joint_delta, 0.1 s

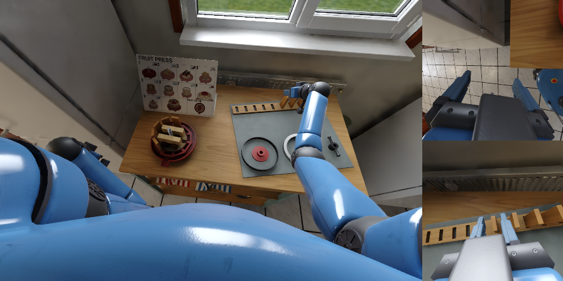R joints 15 39 61 22 -61 -32, 785 -332 137, 68 15 -72, 22 -98 0, 36. L joints 55 -3 137 0 -110 -70, 287 512 168, 23 33 -92, -21 -90 -38, 94. Torso joints 658. Base. Camera 95 8 785, 47 6 -88, 12 -99 0

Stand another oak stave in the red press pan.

R500500493501507497500 B500500500
